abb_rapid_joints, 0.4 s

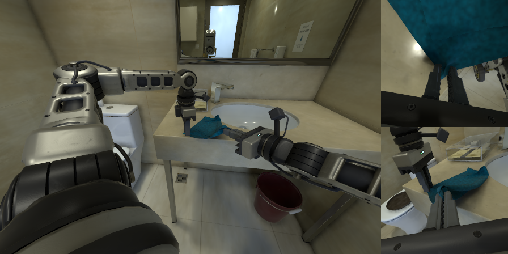R joints 94 -2 -105 81 -134 -6 -131, 421 285 873, 7 98 -18, 100 -7 0, 2. L joints -13 104 13 103 104 -87 -8, 368 448 814, 0 0 -100, -41 -91 0, 13. Torso joints 208. Camera 95 71 1106, 53 68 -50, 79 -61 0
T_ROB_R: MoveAbsJ [94.0,-2.0,-104.7,80.9,-133.8,-5.8,-130.8], vmax, fine, tool0;
T_ROB_R: g_MoveTo 1.8;
T_ROB_L: MoveAbsJ [-12.7,104.2,13.1,103.2,103.6,-86.6,-8.4], vmax, fine, tool0;
T_ROB_L: g_MoveTo 12.6;
Set_torso [207.9];

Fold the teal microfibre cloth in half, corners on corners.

T_ROB_R: MoveAbsJ [94.7,-1.9,-104.7,81.0,-133.5,-5.7,-130.3], vmax, fine, tool0;
T_ROB_R: g_MoveTo 0.3;
T_ROB_L: MoveAbsJ [-12.8,104.0,12.8,103.5,103.1,-86.3,-8.2], vmax, fine, tool0;
T_ROB_L: g_MoveTo 1.6;
